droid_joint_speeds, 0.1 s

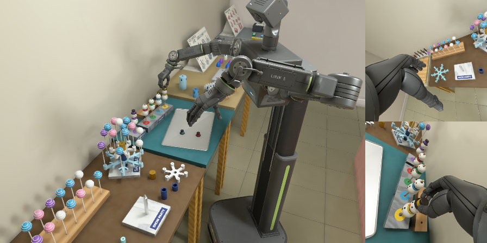R joints 12 75 -27 62 120 -52 -69, 439 -574 172, 0 0 -100, 88 48 0, 13, tips 13 27 104, 20 53 105, 6 53 105, -9 36 47, -18 35 43. L joints 18 114 2 118 103 -64 29, 427 375 532, 0 0 -100, -100 0 0, 81, tips 13 10 103, 18 -89 104, 3 -90 105, -11 -90 102, -24 -88 86. Torso joints 892. Base. Camera 647 1152 1058, -16 -82 -56, -98 18 0

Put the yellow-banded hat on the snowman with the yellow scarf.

[0.00, 0.00, 0.00, 0.00, 0.00, 0.00, 0.00, 1.00, 0.000, 0.000, 0.000, 0.000, 0.000, 0.000, 0.000, 0.000, 0.000, 0.000, 0.000, 0.000, 0.000, 0.000, 0.000, 0.00, 0.00, 0.00, 0.00, 0.00, 0.00, 0.00, 0.00, 0.000, 0.000, 0.000, 0.000, 0.000, 0.000, 0.000, 0.000, 0.000, 0.000, 0.000, 0.000, 0.000, 0.000, 0.000, 0.000, 0.000, 0.000, 0.00]
